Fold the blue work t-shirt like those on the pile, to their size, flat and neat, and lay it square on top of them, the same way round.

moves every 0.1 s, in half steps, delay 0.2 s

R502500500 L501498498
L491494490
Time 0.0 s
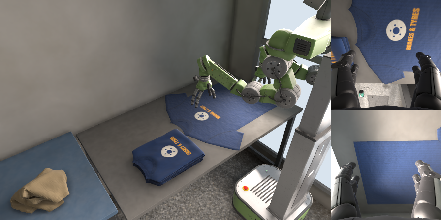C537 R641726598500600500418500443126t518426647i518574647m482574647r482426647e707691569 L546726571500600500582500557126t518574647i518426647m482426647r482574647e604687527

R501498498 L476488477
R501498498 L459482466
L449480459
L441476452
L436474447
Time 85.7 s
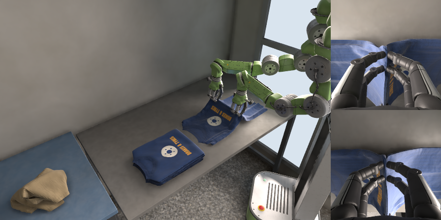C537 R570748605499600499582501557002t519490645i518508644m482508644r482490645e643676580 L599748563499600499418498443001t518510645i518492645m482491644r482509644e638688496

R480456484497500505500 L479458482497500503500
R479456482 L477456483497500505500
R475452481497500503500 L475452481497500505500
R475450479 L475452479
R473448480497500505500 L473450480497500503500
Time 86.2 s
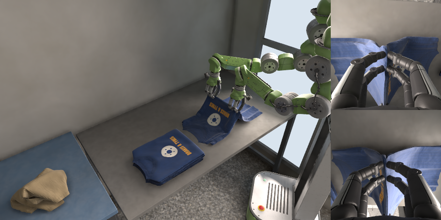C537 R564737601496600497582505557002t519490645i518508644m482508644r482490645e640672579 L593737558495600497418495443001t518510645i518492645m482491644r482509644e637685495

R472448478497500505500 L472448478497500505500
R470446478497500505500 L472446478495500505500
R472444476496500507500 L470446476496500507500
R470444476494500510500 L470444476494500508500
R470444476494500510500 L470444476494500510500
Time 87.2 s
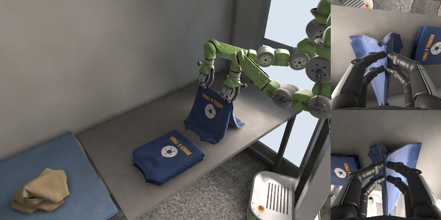C537 R547710589484598489581520556002t519490645i518508644m482508644r482490645e632660577 L576709547484598489420480444001t518510645i518493644m482492644r482509644e633672496

R464446471492498510500e486482501 L466448471492500510500e487478505
R463444472493500512500 L463446472492500510500
R464448469494500510500 L462448470492500510500
R464448469494500510500e478466495 L464448467493500512500e489492505
R464448467493500512500e487480497 L464450467493500512500e484488504
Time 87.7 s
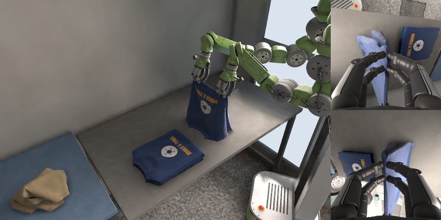C537 R537696581476595483578530554002t519490645i518507644m482508644r482490645e626654577 L566696539476595482422470446001t518510645i518493644m482492644r482509645e630665497

R466452467493500512500 L466452467492500510500
R465454465492500510500 L465456465492500510500
R465460465494500510500t500518491 L465460465494500510500
R467464467494500510500 L467464465494500510500
R469468464496500507500 L469468464496500507500
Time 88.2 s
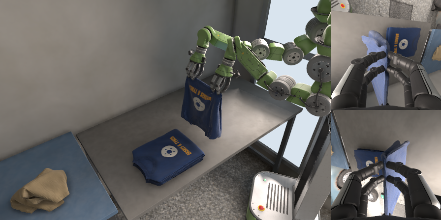C537 R527684573467592477575540552001t519490645i518507644m482508644r482490645e621648575 L556684530467592477425460448001t518510645i518493644m482492644r482509645e626662497

R472470461497500505500 L472470461497500507500
R476472458497500505500 L476472458497500505500
R480474458497500505500 L480474458497500505500
R482478457497500505500 L482478459497500505500
R485480460497500505500 L484480459497500505500
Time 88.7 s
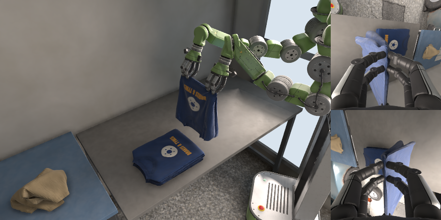C537 R519677562463589474573545551001t519490646i518507644m482508644r482490645e616642571 L548677520463589474427455449001t518510645i518493644m482492644r482509645e623662495

R485482462e490478484 L485482460e493506496
R487484464499500504500e488480484 L487484462497498503500
R490486465e488486484 L488486466
R493488469499500502500e491488488 L491490471499500502500
R496492482e494490493 L496492482
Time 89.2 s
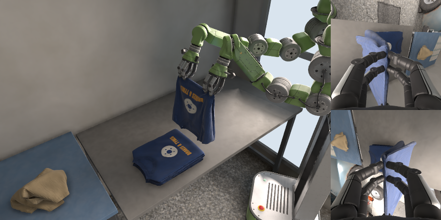C537 R514673552461588473572548551001t519490646i518507644m482508644r482490646e614638566 L544673510461588472428452450001t518510645i518493644m482492644r482509645e621663493

R501494494499500502500e498494499
L504496499
hold
hold
hold
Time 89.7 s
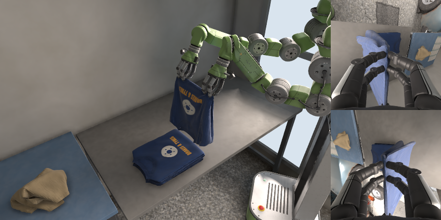C537 R513672550460587472572549550001t519490646i518507644m482508644r482490646e613637565 L543672508460588472428452450001t518510645i518493644m482492644r482509645e620663492

R506500501 L505498503
R507500503 L507498503
R507498503
hold
hold
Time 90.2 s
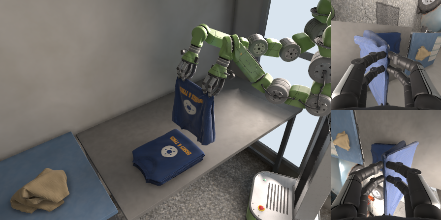C537 R514673550460587472572549550001t519490646i518507644m482508644r482490646e614638565 L543672508460588472428452450001t518510645i518493644m482492644r482509645e621663492

hold
hold
hold
hold
hold
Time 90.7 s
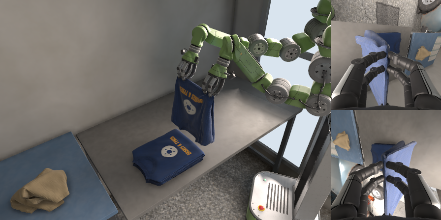C537 R514673550460587472572549550001t519490646i518507644m482508644r482490646e614638565 L543672508460588472428452450001t518510645i518493644m482492644r482509645e621663492

hold
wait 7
B500501500
B503505500
B508512500
B513520500
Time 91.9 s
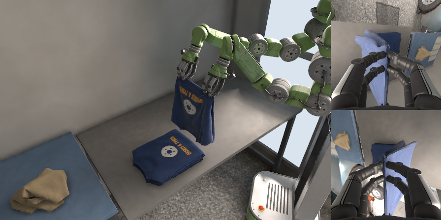C537 R514673550460587472572549550001t519490646i518507644m482508644r482490646e613638565 L543672508460587472428452450001t518510645i518493644m482492644r482509645e620663491

B518528500
B523536500
B528542500
B532548500
B535553500
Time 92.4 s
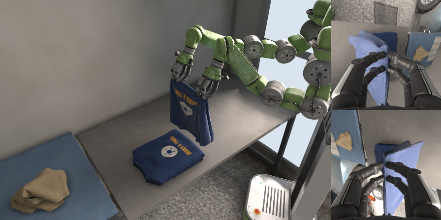C537 R501672542460587472572549550001t519490646i518507644m482508644r482490646e598637555 L530672500460587472428451450001t518510645i518493644m482492644r482509645e605663482

B536556500
B538558500
B539561500
B540561500
B539560500
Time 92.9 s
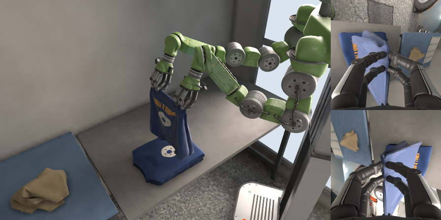C537 R472673523460587472572549550001t519490646i518507644m482508644r482490646e569638535 L502672480460587472428452450001t518510645i518493644m482492644r482509645e576663462

B538558500
B536556500
B534552500
B531547500
B526540500
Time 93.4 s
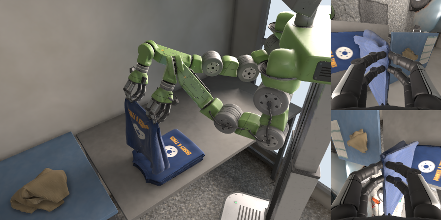C537 R442673502460588472572548550001t519490646i518507644m482508644r482490646e540638515 L471673459461588472428452450001t518510645i518493644m482492644r482509645e547663442

B522534500
B517526500
B513519500
B507510500
hold
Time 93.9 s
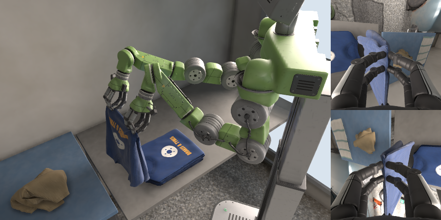C537 R424673489460588472572548550001t519490646i518507644m482508644r482490646e524638505 L453673447461588472428452450001t518510645i518493644m482492644r482509645e531663431

hold
hold
hold
hold
hold
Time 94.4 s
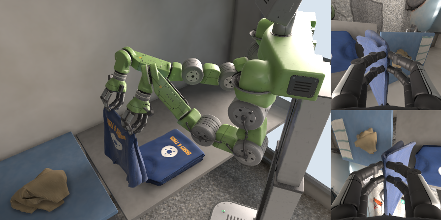C537 R423672490460587472572549550001t519489646i518507644m482508644r482490646e523638504 L453672447460587472428451450001t518510645i518493644m482492644r482509645e530663431

hold
hold
hold
hold
hold
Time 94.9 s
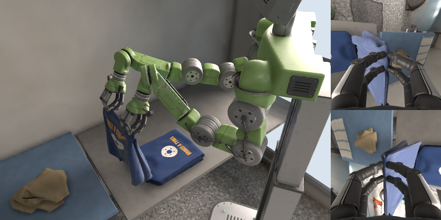C537 R422673489460587472572548550001t519489646i518507644m482508644r482490646e523638504 L452673446461588472428452450001t518510645i518493644m482492644r482509645e530663431

hold
hold
hold
hold
hold
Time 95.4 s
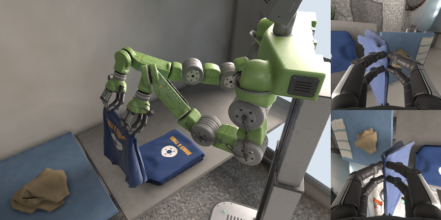C537 R423673489460587472572549550001t519489646i518507644m482508644r482490646e523638504 L452672447460588472428452450001t518510645i518493644m482492644r482509645e529663431

hold
hold
hold
hold
hold
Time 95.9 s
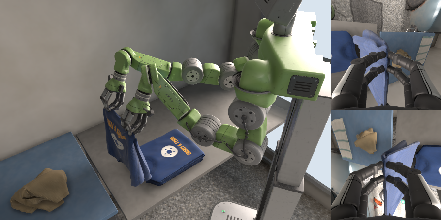C537 R423673489460587472572549550001t519489646i518507644m482508644r482490646e523638504 L452672447460588472428452450001t518510645i518493644m482492644r482509645e530663431

hold
hold
hold
hold
hold
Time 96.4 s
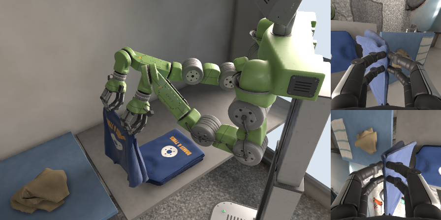C537 R423673489460587472572549550001t519489646i518507644m482508644r482490646e523638504 L452672447460588472428452450001t518510645i518493644m482492644r482509645e530663431

hold
hold
hold
hold
hold
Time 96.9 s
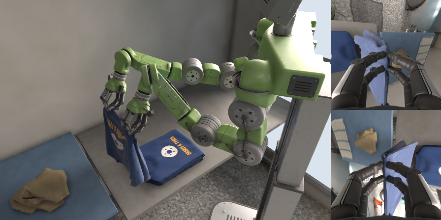C537 R423673489460587472572549550001t519489646i518507644m482508644r482490646e523638504 L452672447460588472428452450001t518510645i518493644m482492644r482509645e530663431

hold
hold
R506500501 L504500501
R513508501 L510508500
R519518502501500498500 L518518500501500498500
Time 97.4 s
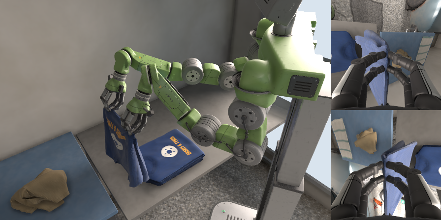C537 R423673489460587472572549550001t519489646i518507644m482508644r482490646e523638504 L452672447460588472428452450001t518510645i518493644m482492644r482509645e530663431

R525526500 L525524502
R527526500501500498500 L528526504501500498500
R530532503503500497500 L530532503503500497500
R530532507503500495500 L530534507503500495500
R533536511503500495500 L531536511503500495500
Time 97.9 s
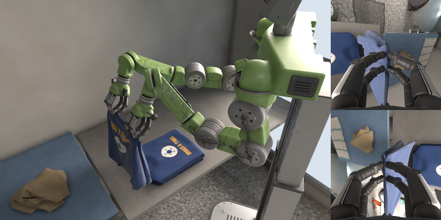C537 R428679489462589474573546551001t519489646i518507644m482508644r482490646e526645504 L457679447462589474427454449001t518510645i518493644m482492644r482509645e534667428

R533536517503500495500 L532534515503500495500
R536538520503500495500 L537536518503500495500
R538534522503500495500 L538536524503500495500
R541534525503500495500 L540536523503500495500
R543536527505500495500 L543536525503500495500
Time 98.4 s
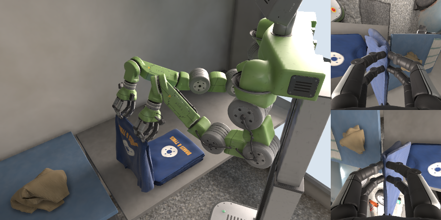C537 R436689493466591476575542552001t519489646i518507644m482508644r482490646e532653505 L465689451466591476425458448001t518510645i518493644m482492644r482509645e540671426

R543536527505500495500 L543536525505500495500
R543536525503500493500 L543536527505500495500
R541536525503500493500 L541536527505500495500
R541536527504500493500 L541536525503500493500
R539536526 L541536525503500493500
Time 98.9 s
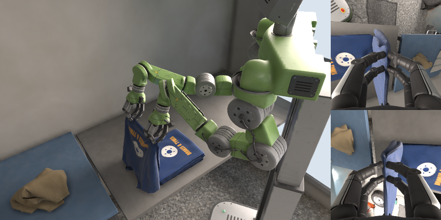C537 R446699500470593479577537553001t519490646i518507644m482508644r482490645e540661507 L476699458470593479424463447001t518510645i518493644m482492644r482509645e546674424

R538536524503500495500 L538536524503500495500
R538534524503500495500m500476487 L536534522503500497500
R536532522503500495500 L536534522503500497500
R534532521 L536532520503500495500e510514498
R531530519503500497500e513514503 L532530521503500495500e506516499
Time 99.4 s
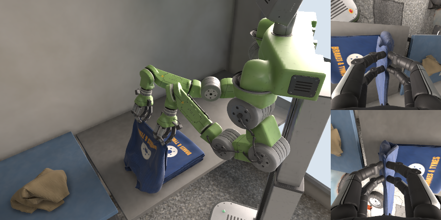C537 R456708507474595482578532554001t519490646i518507644m482508644r482490645e547667509 L485708465473595481422468446001t518510645i518493644m482492644r482509645e550676423

R529528520503500495500e519508504 L529526518503500495500
R526524516 L526524516
R524524515501500498500 L524522513503500497500
R521518511501500498500 L521520511
R514508507501500498500 L514510507
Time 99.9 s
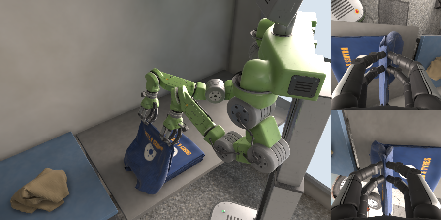C537 R463716512476596483579529555001t519490646i518507644m482508644r482490645e552671510 L492716470477596483421471445001t518510645i518493644m482492644r482509645e552679422

hold
hold
hold
hold
hold
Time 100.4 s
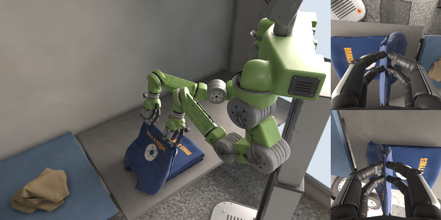C537 R464717513478596484579528555001t519490646i518507644m482508644r482490645e553672510 L493717471477596484421472445001t518510645i518493644m482492644r482509645e552679422

R500498498 L501498498
hold
hold
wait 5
R509506504 L509508504
R516514508502500500500 L516516508501500498500
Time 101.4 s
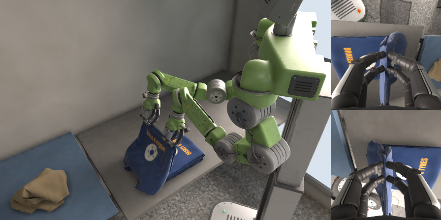C537 R464717513478596484579528555001t519490646i518507644m482508644r482490645e553671510 L493717471477596484421472445001t518510645i518493644m482492644r482509645e552679422

R524522513503500497500 L522522513
R526524514 L524522515503500497500
R528528516501500496500 L528526516503500495500
R529530518503500495500 L531530517503500495500
R532532521503500495500 L531532519503500495500
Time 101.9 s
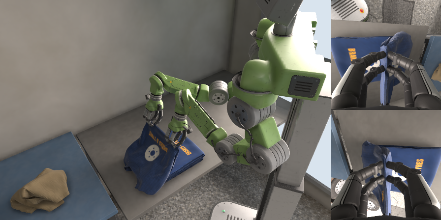C537 R469723516479597485579525555001t519490646i518507644m482508644r482490645e557674510 L498723474479597486421475445001t518510645i518493644m482492644r482509645e553681421

R534532523503500495500 L534532521503500495500
R536534522503500495500 L536534522503500495500
R536534522505500495500 L537534524505500495500
R538536524505500495500 L537536524505500495500
R538536524505500495500 L538536524505500495500
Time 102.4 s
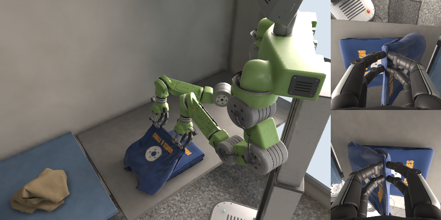C537 R477732522484598488580520556001t519490646i518507644m482508644r482490645e562678511 L507732480483598488420479444001t518510645i518493645m482492644r482509645e555683421

R538536524503500495500 L540536521505500495500
R538536524503500495500 L538536524505500495500
R538536524503500495500 L538536524505500495500
R538534524505500495500 L537534524
R538534524 L538532522503500495500
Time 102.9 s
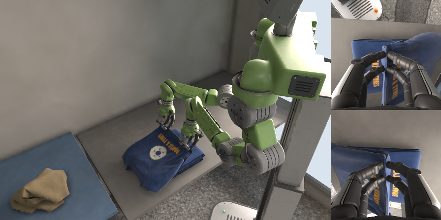C537 R487741529488599491581515557001t519490646i518507644m482508644r482490645e568682511 L516741487488599491419485443001t518510645i518493645m482492644r482509645e555686422

R536530522503500497500 L536530522503500495500
R534530521503500495500 L534530521503500497500
R531526519 L533528519503500497500
R531526517503500497500 L531524519503500497500
R529522518 L528522516503500497500
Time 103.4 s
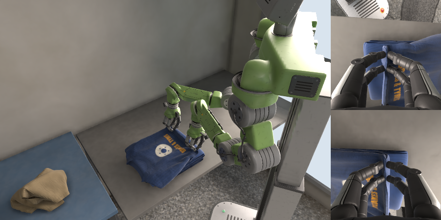C537 R496750535491599493581511557001t519490646i518507644m482508644r482490645e573685512 L525750493490599493419488443001t518510645i518493645m482492644r482509645e556688424

R524520515501500498500i500477487 L524520515503500497500
R521516511501500498500 L521516511
R514508507 L514510505501500498500r500475487
hold
L502500500
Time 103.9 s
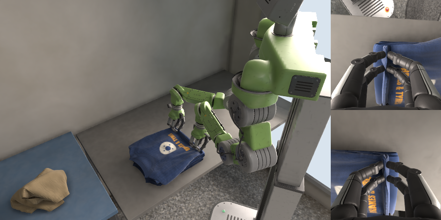C537 R501754539493600495582509557001t519490646i518507644m482508645r482490645e576686511 L530754497492600495419490443001t518509645i518493645m482492644r482509645e556689426

R501500498
Lm500524487
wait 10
R504498501501500498500t500516492i500479489m500478488r500524487 L506500501t500485492i500521488m500522488r500478488
R507498504t500508496i500490496m500489495r500513494 L509498502501500498500t500493497i500511495m500511495r500489495
R509498504501500498500t500496500i500506501m500505501r500497500 L509498504t500505501i500494501m500496501r500504501
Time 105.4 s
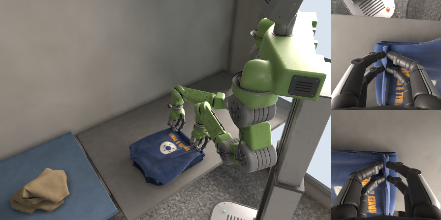C537 R501755539493600495582509557001t519490646i518507644m482508645r482490645e576686511 L530754497493600495419491443001t518509645i518493645m482491645r482509645e556689426

R510498506t500495501i500508502m500507502r500495501 L510500506501500498500t500506502i500492502m500494502r500507502
R510498506t500489501i500514502m500513502r500488501 L510500506t500512502i500485502m500487502r500513502
R509500504t500494501i500508502m500508501r500493501 L509500504t500506501i500493501m500492501r500508501
R509500504t500492500i500508500m500508500r500492500 L509498504t500509500i500493500m500492500r500508500
R509498504t500498500i500502500m500503500r500497500 L509498504t500502500i500499500m500498500r500502500
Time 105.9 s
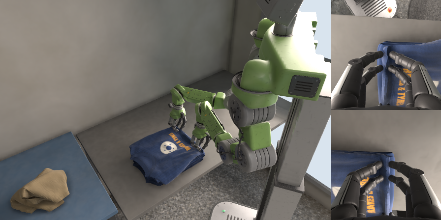C537 R503754541494600496582507557021t519481647i518518646m482518647r482482646e577686512 L533754498494600496418493443021t518519647i518482647m482482647r482518647e556689427

R509498502t500495500i500506500m500506500r500494500 L509498502t500505500i500494500m500494500r500506500
R507498503t500498500i500503500m500503500r500497500 L507500503t500501500i500497500m500497500r500502500
R505498503t500496500i500505500m500505500r500495500 L506500501t500504500i500494500m500495500r500505500
R504496501 L504498501
R504482499 L504482499r500503500
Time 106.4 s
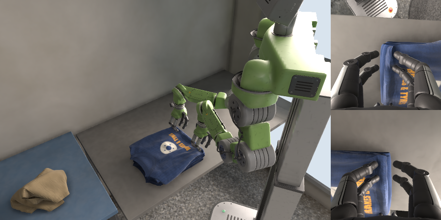C537 R505754542494600496582507557034t519475647i518525647m482525647r482475647e578686512 L534754499494600496418493443033t518525647i518476647m482475647r482524647e556688427

R501466498502500500500 L501466498502500500500
R499454494501500498500i500501500 L499454496m500499500
R494450493501500498500 L494450493501500498500
R490446492501500498500 L492448492e498490499
R487446489501500498500 L487448489501500498500
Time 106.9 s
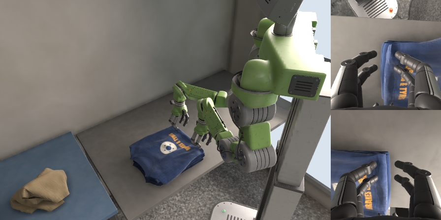C537 R505747542495600496582506557039t519473647i518528647m482528647r482472647e578684511 L535747499494600497418494443039t518527647i518473647m482473647r482528647e557686426

R478444485501500498500 L479446482501500498500
R467444481501500498500 L471444474
R455442476501500498500 L461442466501500498500
R448444471501500496500 L454444462501500498500
R443446468501500496500 L451448456501500496500
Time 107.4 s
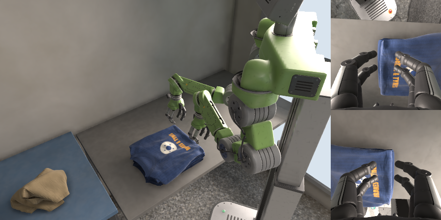C537 R499733538497600498582504557039t519473647i518528647m482528647r482472647e571678512 L529733495497600498418496443039t518527647i518473647m482472647r482528647e556682423

R440452465501500498500 L448454455
R440462465501500498500 L448462455500500498500
R443468466 L449470457
R445474466 L449474459500500500500
R447478465 L452478460
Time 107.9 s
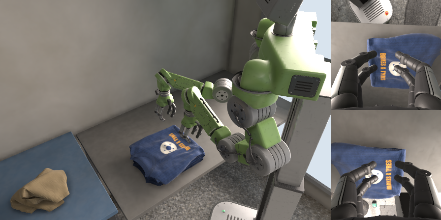C537 R484722530500600499582500557039t519473647i518528647m482528647r482472647e557670512 L516722484500600500418500443039t518527647i518473647m482472647r482528647e555677420

R449480467 L452482462
R449482467 L452486462
R451486468 L454488463
R456490469 L459492465
R463494474 L464494469
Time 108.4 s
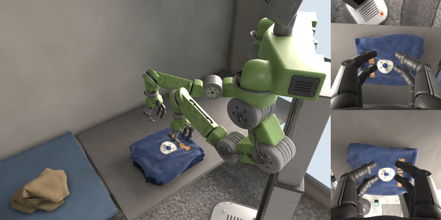C537 R470717521500600499582500557039t519473647i518528647m482528647r482472647e544664510 L503717474500600500418500443039t518527647i518473647m482472647r482528647e553676419

R468496479 L470496476
R482498486 L482496486
L497498495
hold
hold
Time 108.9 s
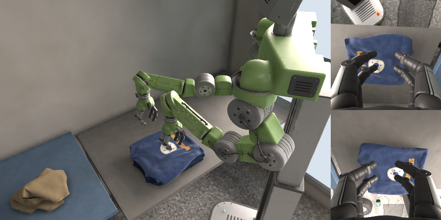C537 R461716516500600499582500557039t519473647i518528647m482528647r482472647e538661508 L495716468500600500418500443039t518527647i518473647m482472647r482528647e551675419

hold
R502498501
R502498501502500500500
R502498501
R502498501
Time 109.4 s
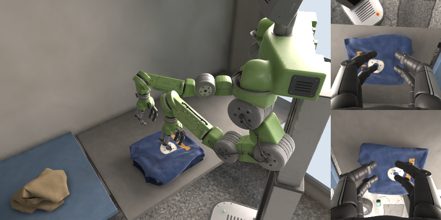C537 R462716516500600500582500557039t519473647i518528647m482528647r482472647e538661508 L495716468500600500418500443039t518527647i518473647m482472647r482528647e551676419

hold
hold
hold
B502504500
B509514500
B518528500
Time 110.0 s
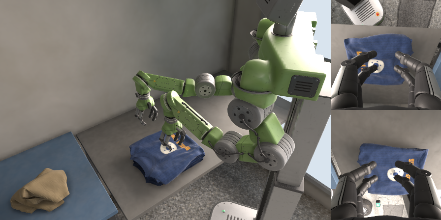C537 R461716516500600500582500557039t519473647i518528647m482528647r482472647e538661508 L495716468499600500418499443039t518527647i518473647m482472647r482528647e551676419

B524538500
B525541500
B521535500
B513521500
hold
